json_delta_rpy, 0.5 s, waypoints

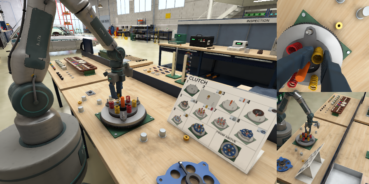R 394 185 114, -1 0 -100, 76 65 -1, 25. Base. Camera 269 -588 494, 28 86 -42, 95 -31 -1

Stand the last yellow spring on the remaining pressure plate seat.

{"arm": {"position": {"x": -1.4, "y": 0.1, "z": -9.6}, "rotation": {"roll": 0.1, "pitch": -0.2, "yaw": 0.0}, "grip": 0.00}, "base": {"forward": -0.2, "left": 0.2, "turn_left": 0.0}}
